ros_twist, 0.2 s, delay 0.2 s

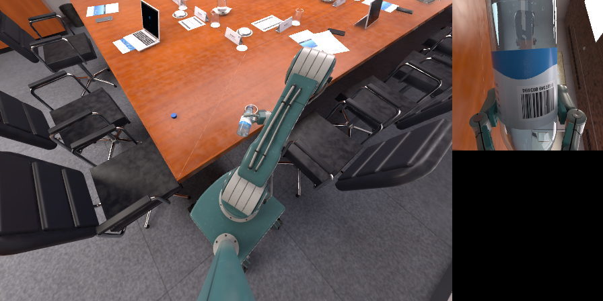R 267 -289 120, 67 74 -1, -2 4 100, 48. Camera -14 108 713, 33 -32 -89, -69 -72 0

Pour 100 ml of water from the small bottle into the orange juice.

twist: {linear: {x: -0.001, y: 0.000, z: 0.005}, angular: {x: 0.05, y: 0.02, z: 0.00}}
gripper: {position: 0.039}
